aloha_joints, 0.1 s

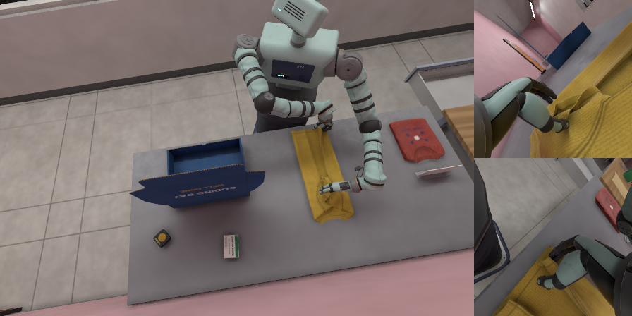R joints 105 -5 -90 89 105 -65 22, 235 208 832, 12 -32 -94, -34 88 -34, 41, tips 13 13 105, 18 66 105, 4 66 105. L joints 37 42 -3 74 121 -91 -40, 567 278 840, 14 -34 -93, -35 86 -37, 44, tips 13 -11 104, 18 -68 106, 4 -67 105. Torso joints 205. Base. Camera 928 5 1889, -37 -15 -92, -26 96 -6
[0.652, 0.728, -0.049, 1.288, 2.112, -1.591, -0.696, 0.54, 0.013, -0.011, 0.104, 0.018, -0.068, 0.106, 0.004, -0.067, 0.105, 1.836, -0.085, -1.567, 1.550, 1.828, -1.135, 0.386, 0.50, 0.013, 0.013, 0.105, 0.018, 0.066, 0.105, 0.004, 0.066, 0.105, 0.205, 0.000, 0.000, 0.000]

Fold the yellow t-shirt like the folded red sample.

[0.667, 0.710, -0.060, 1.282, 2.092, -1.578, -0.693, 0.55, 0.012, -0.011, 0.105, 0.018, -0.067, 0.105, 0.004, -0.067, 0.105, 1.826, -0.064, -1.568, 1.574, 1.821, -1.144, 0.391, 0.50, 0.013, 0.013, 0.105, 0.018, 0.066, 0.105, 0.004, 0.066, 0.105, 0.206, 0.000, 0.000, -0.001]
